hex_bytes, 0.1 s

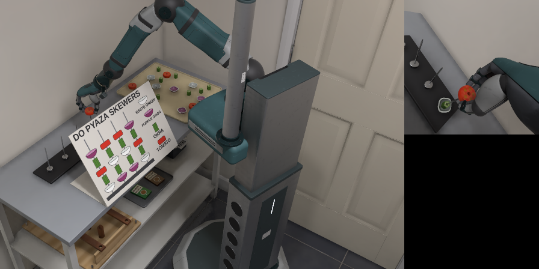R -391 1187 1471, 0 100 0, -97 0 26, 33, tips 15 21 124, 21 69 126, 4 69 125. Base. Camera 1345, 3 66 75, 100 -5 0

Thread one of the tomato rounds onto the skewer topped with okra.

7FD7FD827800800800D05800800800800800800800800800800800800
